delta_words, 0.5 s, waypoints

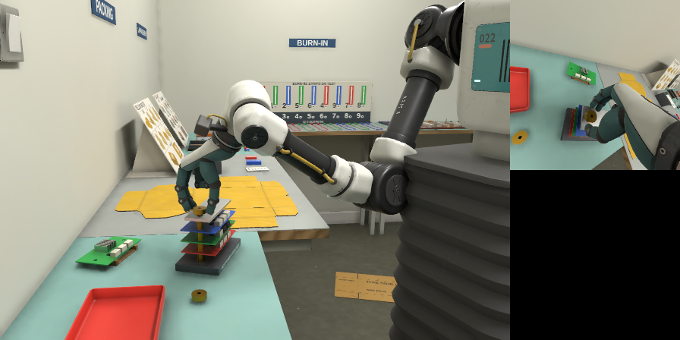R -106 258 816, 0 100 -1, -83 0 56, 35, tips 15 22 124, 24 72 125, 6 72 125, -10 40 66, -22 40 59. Base. Camera 1190, 0 22 97, 100 0 0

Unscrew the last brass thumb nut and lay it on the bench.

R left 1 down 1 near 2 tipaway 1 cw 35 open 1t500500500i500500500m500500500r500500500l501500500 B500500500
